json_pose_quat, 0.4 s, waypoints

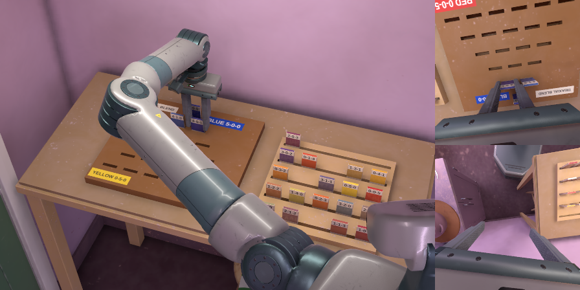R 681 -21 241, 0 0 -100, 0 100 0, 128. L 476 745 64, 0 0 -100, -28 96 0, 37. Base. Camera -500 -86 1316, 54 43 -72, 59 -81 -3
{"right": {"position": [0.681, -0.021, 0.241], "rotation": [0.001, 0.000, -1.000, 0.001], "gripper": 0.128}, "left": {"position": [0.476, 0.745, 0.064], "rotation": [0.000, -0.144, 0.990, 0.002], "gripper": 0.037}, "base": [0.000, 0.000, 0.000]}

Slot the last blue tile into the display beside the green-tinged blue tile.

{"left": {"position": [0.476, 0.744, 0.064], "gripper": 0.052}}
